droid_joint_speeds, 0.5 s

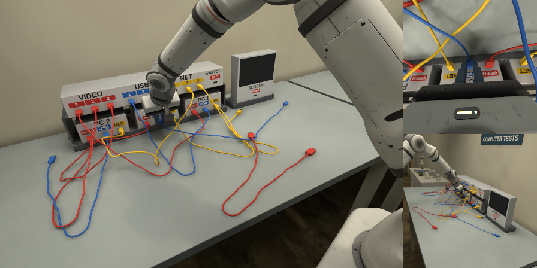R joints -8 38 91 -32 24 50, 757 45 56, 52 -15 -84, 27 96 0, 15. Torso joints 404. Camera 141 381 412, 65 -55 -53, -67 -74 -5

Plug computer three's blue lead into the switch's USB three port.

[-0.01, -0.04, 0.03, 0.01, 0.02, -0.01, 0.73, 0.000]
